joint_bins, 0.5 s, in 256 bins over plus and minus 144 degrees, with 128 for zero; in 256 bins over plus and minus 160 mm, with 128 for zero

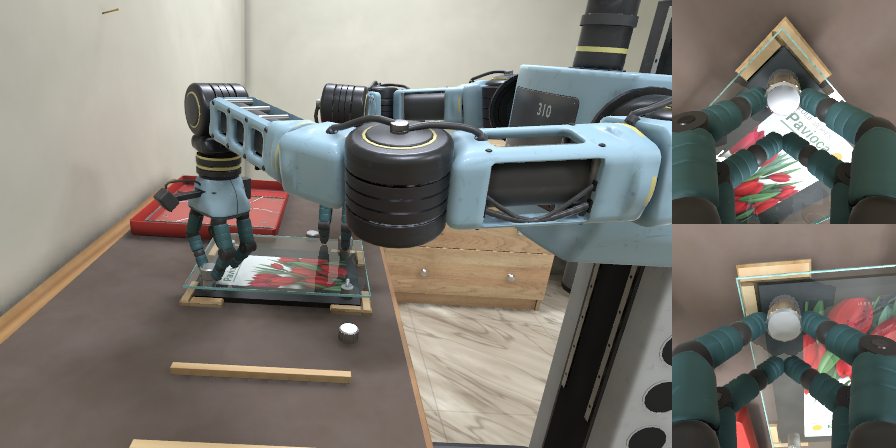R joints 79 38 -80 119 84 -97 -6, 384 -92 814, 0 0 -100, 7 100 0, 19, tips 18 -17 130, 19 18 131, -19 6 127, -19 -7 127. L joints 83 10 -79 64 -101 95 9, 552 34 814, 0 0 -100, 72 -69 0, 19, tips 18 17 130, 19 -18 130, -19 -7 127, -19 5 127. Torso joints 555. Base. Camera 410 653 1118, -3 -94 -35, -100 1 7

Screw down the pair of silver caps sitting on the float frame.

125 131 131 132 127 126 183 8 128 130 127 128 125 126 128 125 127 128 131 127 129 131 126 131 130 127 73 9 128 128 128 128 128 128 128 128 128 128 128 128 128 128 128 128
